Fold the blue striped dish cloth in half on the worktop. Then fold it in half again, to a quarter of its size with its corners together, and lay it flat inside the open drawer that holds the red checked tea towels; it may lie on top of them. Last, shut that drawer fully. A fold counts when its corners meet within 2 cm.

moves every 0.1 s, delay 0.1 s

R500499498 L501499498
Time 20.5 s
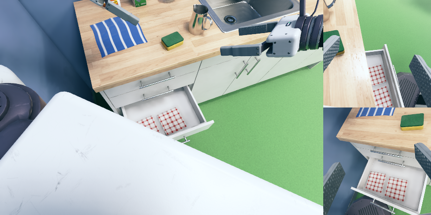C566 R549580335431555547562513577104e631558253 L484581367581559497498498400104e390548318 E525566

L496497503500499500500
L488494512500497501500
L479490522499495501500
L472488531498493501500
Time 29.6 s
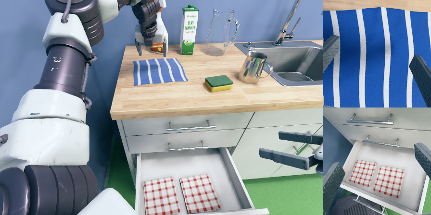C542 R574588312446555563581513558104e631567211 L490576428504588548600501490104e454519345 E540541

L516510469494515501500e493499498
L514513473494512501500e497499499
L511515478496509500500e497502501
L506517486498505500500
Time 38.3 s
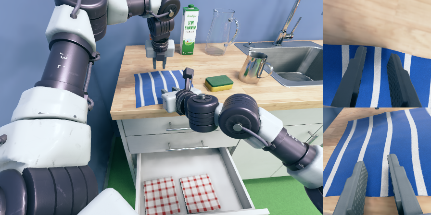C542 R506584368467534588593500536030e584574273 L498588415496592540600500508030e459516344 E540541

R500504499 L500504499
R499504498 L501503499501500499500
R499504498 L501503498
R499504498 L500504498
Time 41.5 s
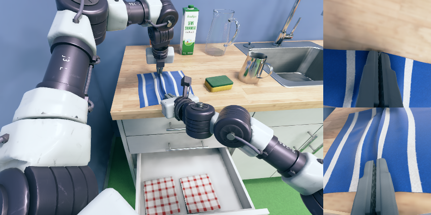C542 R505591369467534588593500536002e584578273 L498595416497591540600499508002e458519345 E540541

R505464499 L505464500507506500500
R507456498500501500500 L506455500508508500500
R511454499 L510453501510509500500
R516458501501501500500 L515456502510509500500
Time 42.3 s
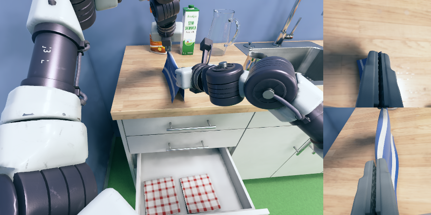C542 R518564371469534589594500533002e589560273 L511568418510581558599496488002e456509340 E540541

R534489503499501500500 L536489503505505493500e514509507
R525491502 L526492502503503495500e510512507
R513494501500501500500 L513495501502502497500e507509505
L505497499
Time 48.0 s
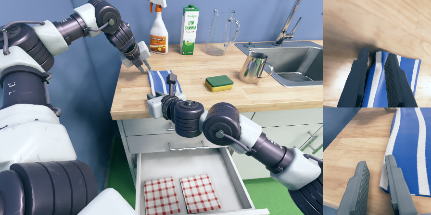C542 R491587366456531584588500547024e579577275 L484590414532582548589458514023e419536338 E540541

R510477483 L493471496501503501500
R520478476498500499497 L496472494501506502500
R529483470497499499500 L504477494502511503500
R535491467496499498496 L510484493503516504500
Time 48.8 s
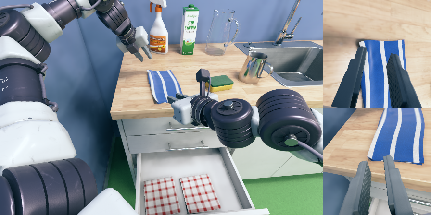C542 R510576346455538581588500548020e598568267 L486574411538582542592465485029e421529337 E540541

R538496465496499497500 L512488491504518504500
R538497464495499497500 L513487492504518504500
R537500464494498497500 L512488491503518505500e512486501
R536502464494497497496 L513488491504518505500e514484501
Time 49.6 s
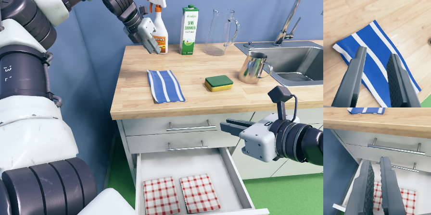C542 R541577317456553572585499553012e623558239 L497565405547584528574480436029e428520337 E540541

R535509460492495495500 L512488491504518505500
R535509460492496495500 L512489491504518504500
R535509460492496495500 L511489491504518504500
R534510461492495495495 L511489492504518505500
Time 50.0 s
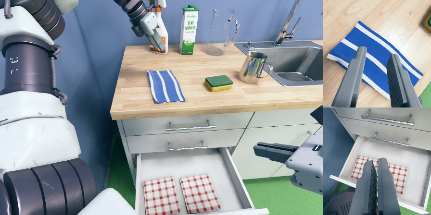C542 R554580303455562564582499557005e630556220 L501561402547585521558487420029e435514338 E540541

R534509462492495495500e507493458 L512488492504518505500
R532508464493496495500 L511489491504518504500
R526506469494497496500 L510489491503517504500
R518505477496498497500e500494476 L508491493503514504500
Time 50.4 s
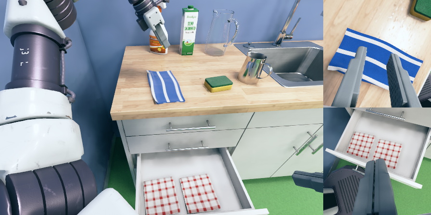C542 R569585288457572555578500562000e633554202 L506557399546588513535495407029e445508338 E540541

R510503488 L506494496502508502500e518491496
R504501495
R499499499499499500500
hold
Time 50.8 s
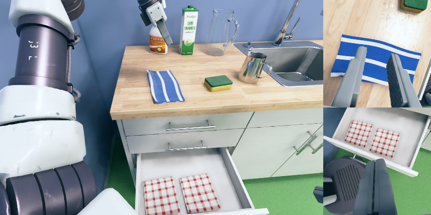C542 R575586281458576550577500564000e633552195 L509554397545589508519500402029e451504336 E540541

hold
L500509495500500501500
L501521492
R500499499 L502534489500500501500
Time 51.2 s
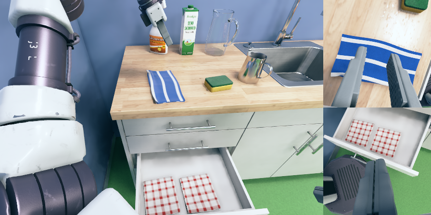C542 R575586280458576549576500565000e633552196 L509556397544589508519500402029e450505336 E540541

L502541488500500501500
L502544487500500502500
L502543488
L502539491
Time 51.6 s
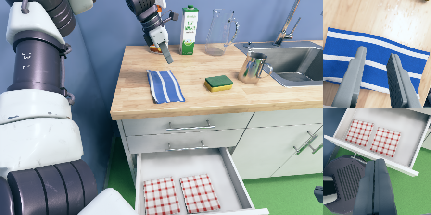C542 R576586280458576549576500565000e633552196 L510572392542590508519500402029e440515340 E540541

L501533495500500500500
L500528497
L500522498
L500511498
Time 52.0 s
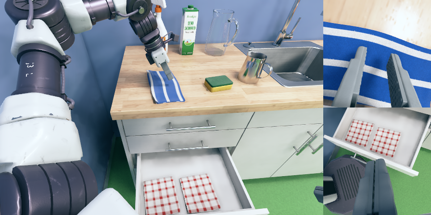C542 R575586280458576549576500565000e633552196 L511586390541591508520500402029e436523342 E540541

hold
L500499499
hold
hold
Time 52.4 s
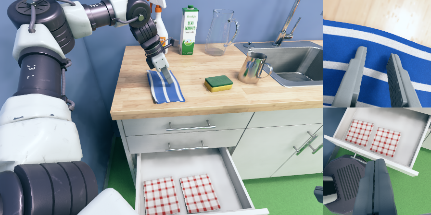C542 R575586280458576549576500565000e633552196 L511590390541591508519500402029e435525343 E540541

L499501499
L500503499
L500504498500499500500
L500504498
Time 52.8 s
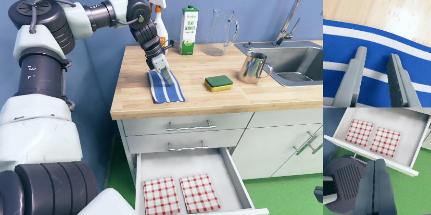C542 R575586280458576549576500565000e633552196 L511591390541591508519500402029e435525343 E540541

L500504499
L500504499
L500504499
L500504499
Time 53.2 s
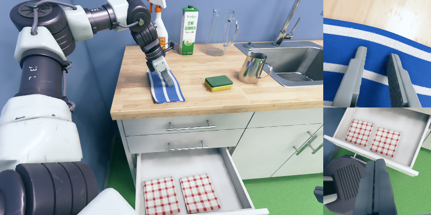C542 R575586280458576549576500565000e633552196 L511594390541591508520500402029e435526343 E540541

L500499499
hold
hold
hold
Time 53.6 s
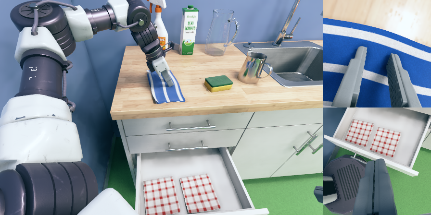C542 R576586281458576549576500565000e633552196 L511594390541591508520500402029e435526343 E540541

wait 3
L499500498
L499501498501500500492
L500502499
L500502499500500500490
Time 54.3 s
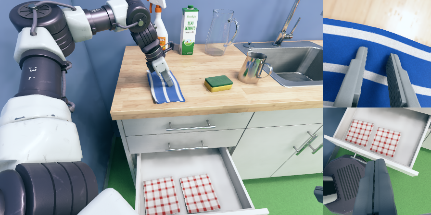C542 R575586281458576549576500565000e633552196 L511594390541591509520501402025e435527343 E540541

L500501500500500500493
L500501500500500500491
L500501499
L500501499500500500495
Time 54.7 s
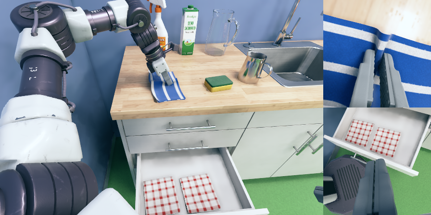C542 R576586281458576549576500565000e633552196 L511594391541591509520500402008e435527343 E540541

L500501499
hold
L500502499
hold
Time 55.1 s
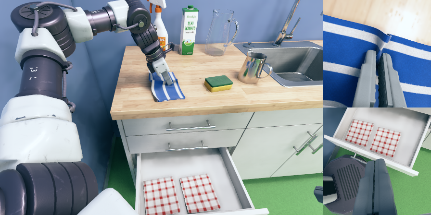C542 R576586281458576549576500565000e633552196 L511595391542590509520501402006e435527344 E540541

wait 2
L500491499
L500480499
L501467499
L500459498
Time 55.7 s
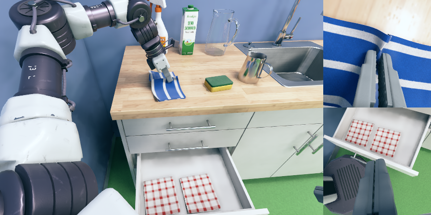C542 R576586280458576549576500565000e633552196 L511589390541591509520500402006e436525343 E540541

L500456498
L501456498
L503457496
L506460491
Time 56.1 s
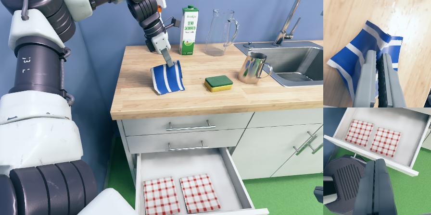C542 R575586280458576549576500565000e633552196 L512571390542590509520500402006e439517341 E540541

L514471479504499501500e506478489
L522483468508498503500e499481488
L526493461509498503500e500487492
L527499460508499502500e506490496
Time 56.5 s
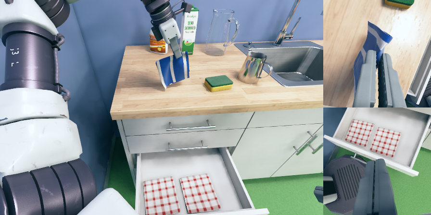C542 R575586280458576549576500565000e633552196 L519561381539591516522508403006e441508336 E540541

L528502460508499502500
L528502459508498503500
L528501459509498503500
L528501458509499502500
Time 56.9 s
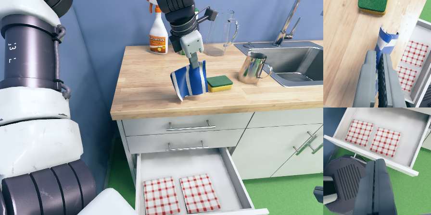C542 R576586281458576549576500565000e633552196 L531562364535589529524521405006e445503334 E540541

L527501460508499502500
L525501463507498502500e538475482
L520501469506499502500e532474477
L514500477504499501500e524482482
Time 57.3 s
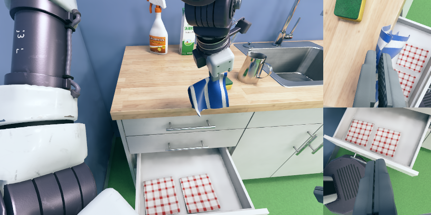C542 R575586281458576549576500565000e633552196 L542563349531586540525533409006e459494329 E540541

L507500488e514492492
L501500496500500500500e506498498
hold
hold
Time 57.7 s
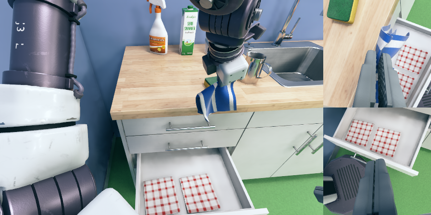C542 R575586281458576549576500565000e633552196 L545563344530585543525536410006e465488324 E540541

hold
hold
hold
hold
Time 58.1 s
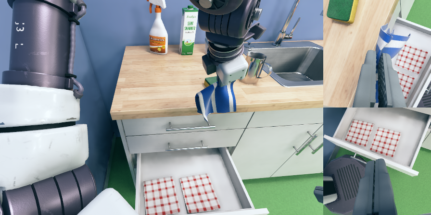C541 R575586281458576549576500565000e633552196 L545563344530586542525536410006e465489324 E540541

hold
hold
hold
hold
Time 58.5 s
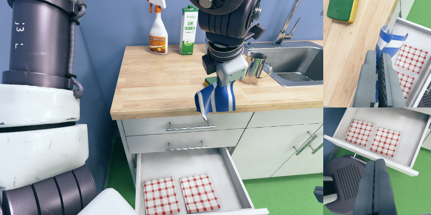C542 R575586281458576549576500565000e633552196 L545563344530586542525536410006e465489324 E540541

hold
hold
hold
hold
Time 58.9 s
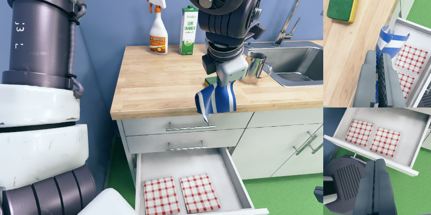C542 R575586281458576549576500565000e633552196 L545563344530586542525536410006e465489324 E540541

hold
hold
hold
hold
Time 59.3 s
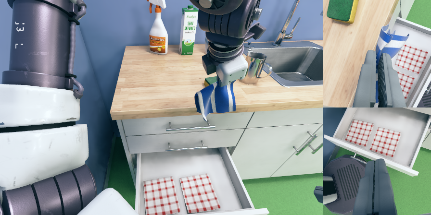C542 R575586281458576549576500565000e633552196 L545563344530586542525536410006e465489324 E540541

hold
hold
hold
hold
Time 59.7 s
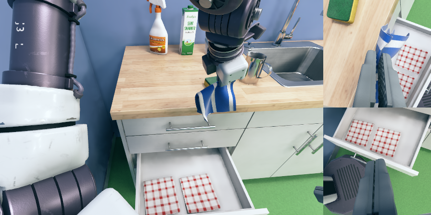C542 R575586281458576549576500565000e633552196 L545563344530586542525536410006e465489324 E540541

hold
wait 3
Le501495495
Le500487485
L499499499e500483478
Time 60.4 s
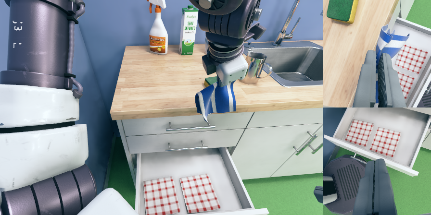C542 R575586281458576549576500565000e633552196 L545563344530586542525536410006e465488323 E540541

Le501483476
Le503483475
L499499500e504483475
Le504487479
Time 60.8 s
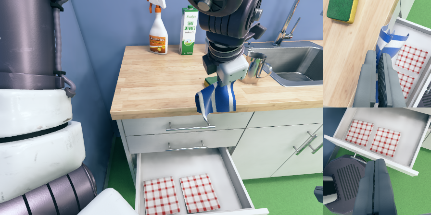C541 R575586281458576549576500565000e633552196 L545563344530586543525536410006e465480313 E540541

hold
hold
hold
hold
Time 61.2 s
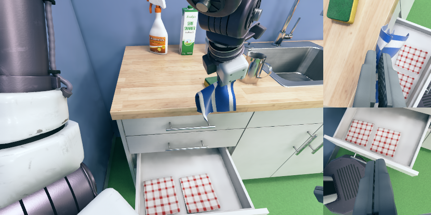C541 R575586281458576549576500565000e633552196 L545563344530586542525536410006e466477307 E540541

hold
hold
hold
hold
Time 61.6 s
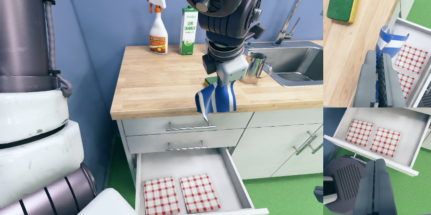C541 R575586281458576549576500565000e633552196 L545563344530586542525536410006e466477307 E540541

hold
hold
R499501499 L499500499
R499503500e500505501 L499503499e502504500
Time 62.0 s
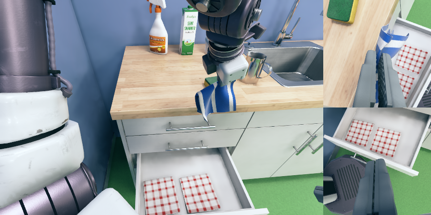C542 R575586281458576549576500565000e633552196 L545563344530586542525536410006e466477307 E540541

R499507500e500508501 L499507500e502508500
R499510500e500512501 L498511500e501512500
R499513499e500515501 L499513500e501515501
R499517499e500518501 L499517499e501519501
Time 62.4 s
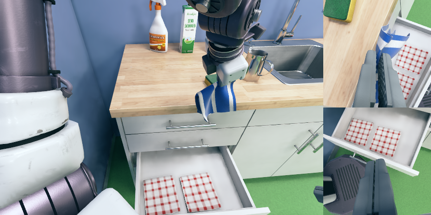C541 R576586281458576549576500565000e633551196 L545563344530586542525536410006e466476307 E540541

R499520500e500521501 L499520499e501522501
R499522500e500524501 L499523499e502523502
R498525500e500525501 L499525500e503524503
R499527500e500525500 L499526500e503524504
